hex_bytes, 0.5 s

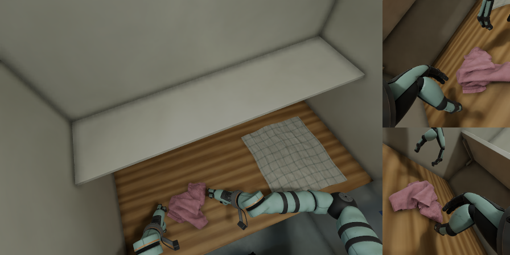R 9 896 189, -21 97 10, -86 -23 46, 34, tips 13 18 104, 18 63 105, 4 66 105. L -203 870 108, 0 100 0, 10 0 -100, 59, tips 13 -4 105, 18 -75 105, 4 -75 105. Base. Camera 1003, -9 85 52, 99 11 0

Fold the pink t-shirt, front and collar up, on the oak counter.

96489E9A84D785E6A27C57FB7B280680083B80680080E805800800800800800800449800800800800800800800800800800800800
